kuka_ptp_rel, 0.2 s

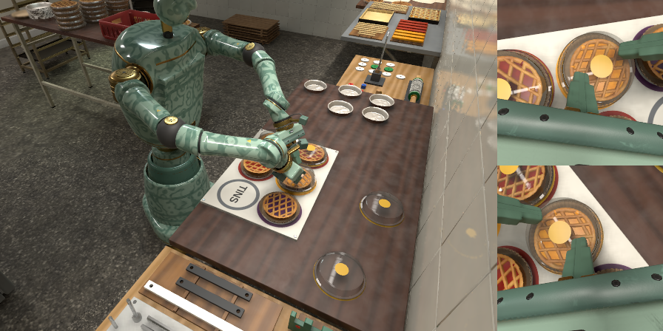R joints 97 30 -88 48 -85 73 -74, 715 -197 69, 28 53 -80, 90 -43 3, 0. L joints 109 -13 -116 46 -103 54 27, 686 -115 69, 54 -24 -81, -42 -91 -1, 0. Torso joints 245. Base. Camera 904 -953 790, -33 68 -66, 90 44 0

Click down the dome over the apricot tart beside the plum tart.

R: PTP_REL {A1 0.14, A2 0.23, A3 -0.02, A4 0.43, A5 -0.06, A6 0.00, A7 0.26}
L: PTP_REL {A1 0.19, A2 0.08, A3 0.03, A4 0.19, A5 0.01, A6 0.09, A7 0.04}
L: GRIP(0.1)
